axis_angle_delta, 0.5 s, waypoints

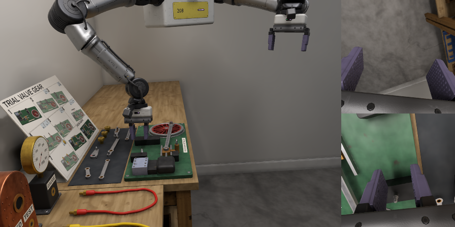R 284 -434 63, 14 -12 -98, -63 -78 0, 36. L 573 6 344, 2 -15 -99, -94 -35 3, 94. Base. Camera 1132 -890 450, -78 55 -31, 59 80 -6

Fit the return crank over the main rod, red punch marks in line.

right position: -8.0 -14.4 -1.1; rotation: 0.62 0.74 0.26 10.8; gripper: 4.0
base: 0.0 0.0 0.0
